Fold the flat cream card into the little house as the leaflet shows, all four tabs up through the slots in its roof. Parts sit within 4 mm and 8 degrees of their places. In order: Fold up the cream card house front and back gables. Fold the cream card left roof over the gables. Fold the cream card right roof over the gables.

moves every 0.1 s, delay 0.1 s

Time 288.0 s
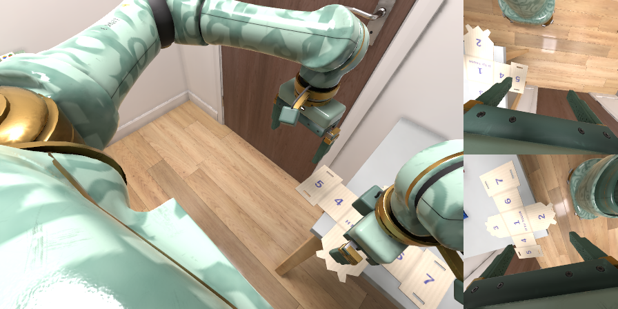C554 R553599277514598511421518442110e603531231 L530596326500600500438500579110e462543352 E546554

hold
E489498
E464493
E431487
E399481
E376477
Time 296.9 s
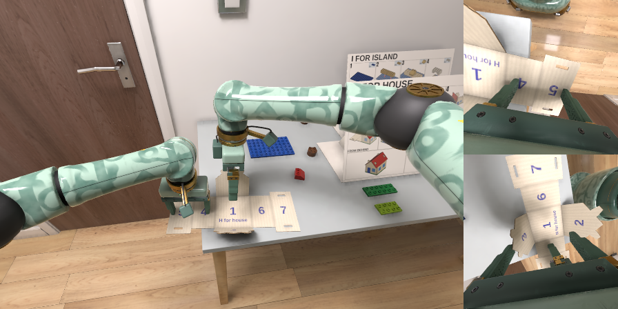C544 R497612334501598481506481402110e562546317 L467637330500600500400500497084e410569288 E491544

R502501455
R503509464504500500500
R501514476511500501500
R500515489514500501500
R500514501514500501500
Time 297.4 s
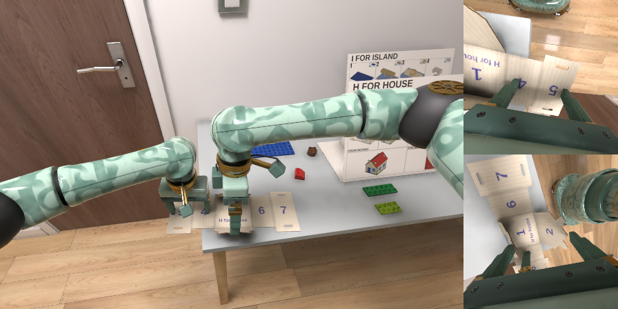C544 R498617318501600492506492400110e568546316 L467637330500600500400500497084e410569288 E491544

R499510517509500501500
R499507530
R501507530500500503500
R503509523500500507500
R505507513500500512500
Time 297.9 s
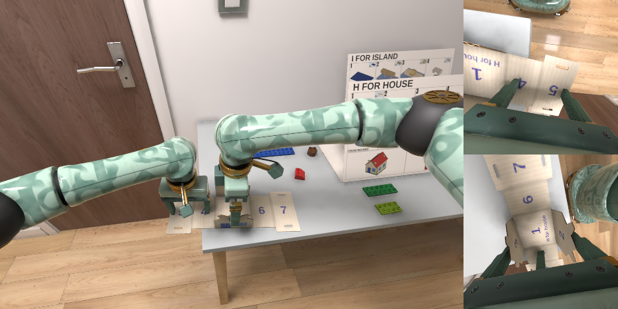C544 R498622330495600499506500400110e570551316 L467637330500600500400500497085e410569288 E491544

R506506506499500516500
R507507502499501518500
R508508501500501518500
R510512501500500516500
R512516501500500514500
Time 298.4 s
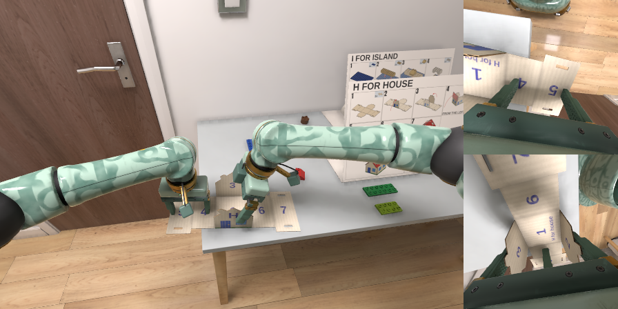C544 R502626332465594498506500400110e588562308 L467637330500600500400500497084e410569288 E491544

R512517501500501511500
R509516501500500508500
R505514501500500505500
R501512501
R500507500
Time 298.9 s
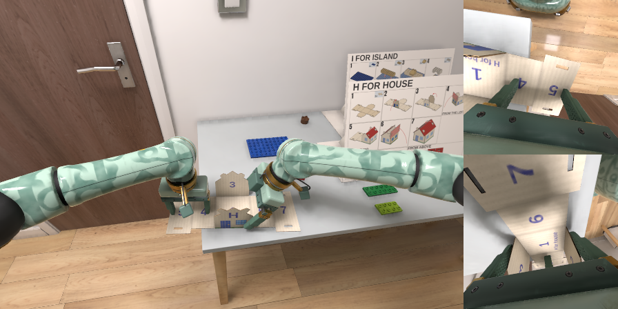C544 R506634332453588498505500400110e594569302 L467637330500600500400500497084e410569288 E491544

hold
R500501500
hold
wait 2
R499501498500500500497 L498498499500500501500
R499502496500501500496 L497492499500501500525
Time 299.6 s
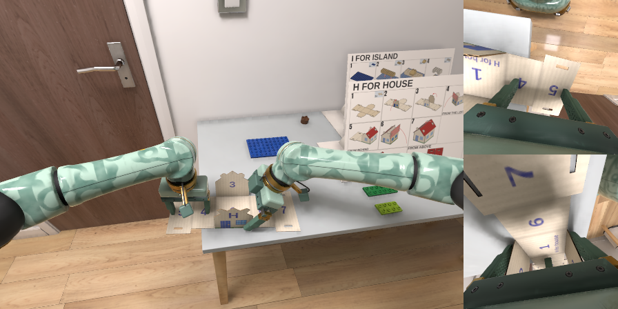C544 R505635331453588498505500400107e594569302 L467636330500600500400500497085e409569287 E491544

L492490502500501497500
R500500498500500500497 L488495503500500494500
L491505502500500489500
R500500500500500500497 L498511501500500484500
R500500500 L504512500501500482500
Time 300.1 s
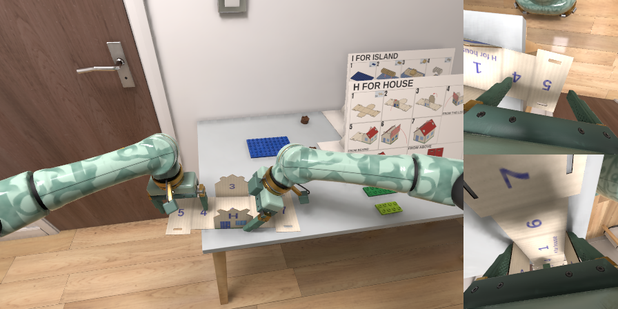C544 R505636331453588498504500400101e595569302 L463636331516599500401516497109e401572282 E491544

L507510500501500482500
L509508500501500485500
L509506500501500488500
L506503500
L502501500500500498500
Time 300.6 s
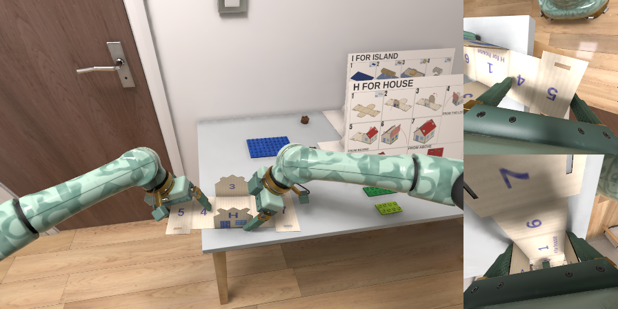C544 R505636331453588498504500400101e594569302 L467640331540592502408540498109e398579276 E491544

hold
hold
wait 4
R500500499500500500508
hold
hold
